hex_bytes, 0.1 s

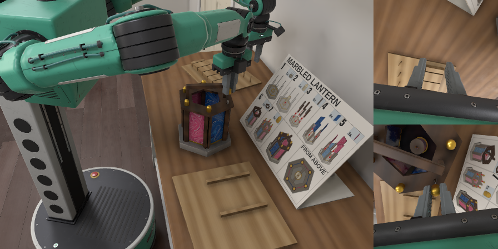R 134 514 816, 0 100 0, 83 0 56, 15. L 252 546 1072, -1 100 1, -86 -1 -51, 33. Base. Camera 740, 1 63 78, 100 -1 0

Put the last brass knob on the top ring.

7F97F2800800800800FFF800800800800800800B2A800800800
